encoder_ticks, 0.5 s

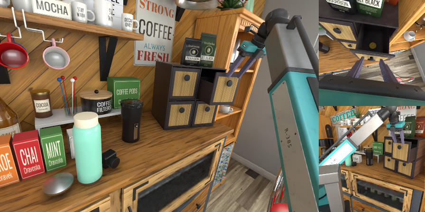R joints 97 129 204 16 -104 -26, 44 -671 383, 22 -43 -88, -89 -45 0, 58. Torso joints 669. Camera 340 142 446, 8 -94 -33, -99 -12 10
3148,3519,204,2231,862,1753,58,669

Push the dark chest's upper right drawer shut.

3142,3505,199,2218,864,1750,58,669
